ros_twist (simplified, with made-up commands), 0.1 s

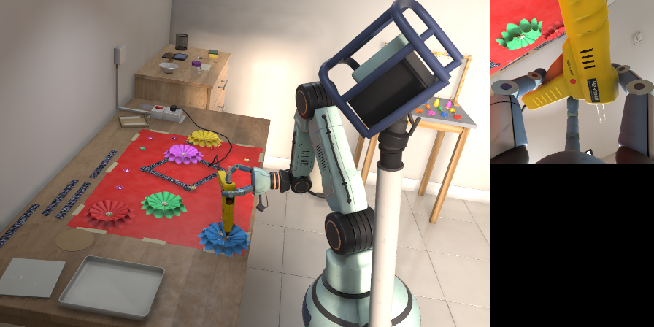R 347 -272 929, 97 20 -13, 1 52 85, 69, tips 0 -52 147, 56 32 148, -10 6 131. Base. Camera 222 1124 1722, 4 -89 -45, -99 -11 13

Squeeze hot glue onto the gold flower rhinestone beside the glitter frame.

twist: {linear: {x: -0.001, y: 0.008, z: 0.004}, angular: {x: 0.00, y: 0.00, z: 0.00}}
gripper: {position: 0.057}
thumb: {thumb_x: 0.000, thumb_y: -0.015, thumb_z: 0.002}
index: {index_x: 0.022, index_y: 0.020, index_z: -0.001}
middle: {middle_x: 0.000, middle_y: 0.000, middle_z: 0.000}
cmd_vel: {linear: {x: 0.000, y: 0.000}, angular: {z: 0.00}}
